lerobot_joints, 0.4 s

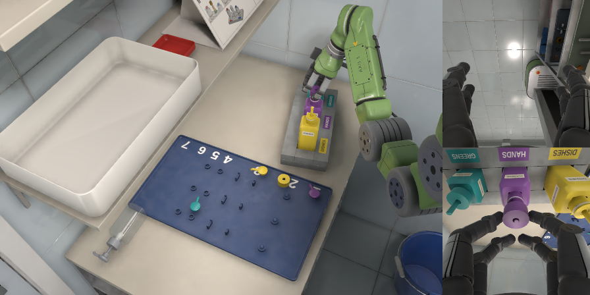R joints 52 21 44 58 139 149 -29, 473 -575 1029, 33 9 -94, -25 97 0, 30, tips 18 -23 146, 18 23 146, -18 10 142, -18 -9 142. L joints 23 -17 86 42 56 -143 124, 468 359 963, 0 0 -100, 0 -100 0, 126, tips 18 74 147, 18 -74 147, -18 -74 147, -18 74 147. Torso joints 743. Base. Camera 189 321 1873, 37 -52 -77, -86 -51 -7
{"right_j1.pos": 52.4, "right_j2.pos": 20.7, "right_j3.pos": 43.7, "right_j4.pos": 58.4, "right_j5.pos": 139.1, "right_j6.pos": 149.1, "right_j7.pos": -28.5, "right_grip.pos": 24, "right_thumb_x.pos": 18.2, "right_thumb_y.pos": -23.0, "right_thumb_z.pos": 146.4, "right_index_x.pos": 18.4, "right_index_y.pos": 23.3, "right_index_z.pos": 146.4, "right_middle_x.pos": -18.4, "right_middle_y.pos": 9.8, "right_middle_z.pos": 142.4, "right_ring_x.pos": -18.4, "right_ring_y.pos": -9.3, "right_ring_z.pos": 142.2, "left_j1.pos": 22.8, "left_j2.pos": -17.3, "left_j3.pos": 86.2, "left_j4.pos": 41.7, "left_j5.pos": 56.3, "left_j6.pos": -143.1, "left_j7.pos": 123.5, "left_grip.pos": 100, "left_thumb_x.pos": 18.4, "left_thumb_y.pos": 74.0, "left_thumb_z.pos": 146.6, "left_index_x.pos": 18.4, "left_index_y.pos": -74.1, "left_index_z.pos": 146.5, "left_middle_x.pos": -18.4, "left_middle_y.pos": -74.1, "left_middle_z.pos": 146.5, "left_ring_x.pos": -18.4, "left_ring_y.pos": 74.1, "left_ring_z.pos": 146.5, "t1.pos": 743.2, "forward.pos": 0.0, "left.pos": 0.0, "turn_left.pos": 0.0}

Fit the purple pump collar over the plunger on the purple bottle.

{"right_j1.pos": 52.3, "right_j2.pos": 20.8, "right_j3.pos": 42.0, "right_j4.pos": 59.1, "right_j5.pos": 140.4, "right_j6.pos": 147.3, "right_j7.pos": -27.3, "right_grip.pos": 13, "right_thumb_x.pos": 18.2, "right_thumb_y.pos": -12.6, "right_thumb_z.pos": 143.3, "right_index_x.pos": 18.4, "right_index_y.pos": 8.3, "right_index_z.pos": 141.6, "right_middle_x.pos": -18.4, "right_middle_y.pos": 9.7, "right_middle_z.pos": 141.9, "right_ring_x.pos": -18.4, "right_ring_y.pos": -9.1, "right_ring_z.pos": 142.1, "left_j1.pos": 22.8, "left_j2.pos": -17.3, "left_j3.pos": 86.1, "left_j4.pos": 41.7, "left_j5.pos": 56.3, "left_j6.pos": -143.1, "left_j7.pos": 123.5, "left_grip.pos": 100, "left_thumb_x.pos": 18.4, "left_thumb_y.pos": 74.0, "left_thumb_z.pos": 146.6, "left_index_x.pos": 18.4, "left_index_y.pos": -74.1, "left_index_z.pos": 146.5, "left_middle_x.pos": -18.4, "left_middle_y.pos": -74.1, "left_middle_z.pos": 146.5, "left_ring_x.pos": -18.4, "left_ring_y.pos": 74.1, "left_ring_z.pos": 146.5, "t1.pos": 743.2, "forward.pos": 0.0, "left.pos": 0.1, "turn_left.pos": 0.0}
